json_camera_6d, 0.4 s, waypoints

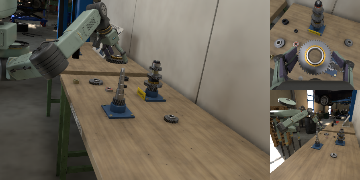R -83 -155 1300, 31 69 65, 68 31 -66, 104. Base. Camera 496, 14 -94 -30
{"arm": {"position": [-0.083, -0.155, 1.300], "rotation": [0.664, -0.647, 0.376, 0.681, 0.314, -0.662], "gripper": 0.104}, "base": [0.000, 0.000, 0.000]}

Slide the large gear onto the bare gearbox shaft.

{"arm": {"position": [-0.045, -0.128, 1.195], "rotation": [0.739, -0.611, 0.284, 0.561, 0.324, -0.762], "gripper": 0.090}, "base": [0.000, 0.000, 0.000]}
